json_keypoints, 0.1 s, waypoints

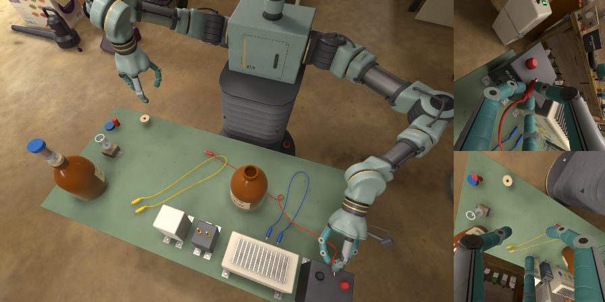R 407 -308 311, 0 0 -100, 0 100 0, 66, tips 0 -41 147, 35 20 146, -35 21 147. L 681 375 143, 80 0 -60, 60 1 80, 17, tips 0 18 147, 14 -8 146, -14 -7 146. Base. Camera 828 139 850, -47 -20 -86, -34 94 -3
{"right": {"points": [407.1, -308.9, 430.8, 407.4, -351.4, 310.6, 407.5, -265.6, 310.9], "thumb": [0.0, -41.3, 146.6], "index": [35.0, 20.1, 146.2], "middle": [-35.4, 20.7, 146.5]}, "left": {"points": [584.7, 375.3, 214.7, 691.8, 375.3, 157.5, 669.9, 375.1, 128.1], "thumb": [0.0, 17.7, 146.6], "index": [14.0, -7.5, 145.8], "middle": [-13.7, -7.1, 145.9]}, "base": [0.0, 0.0, 0.000]}

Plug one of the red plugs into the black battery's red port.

{"right": {"points": [408.2, -308.2, 430.7, 407.7, -351.1, 310.7, 407.8, -265.4, 310.7], "index": [34.7, 20.3, 146.1], "middle": [-35.6, 20.7, 146.8]}, "left": {"points": [585.8, 376.0, 213.2, 687.9, 376.0, 149.4, 675.6, 375.9, 132.9], "thumb": [0.0, 5.3, 140.2], "index": [-1.5, 0.8, 136.5], "middle": [1.9, 1.3, 136.6]}, "base": [-0.1, -0.4, 0.000]}
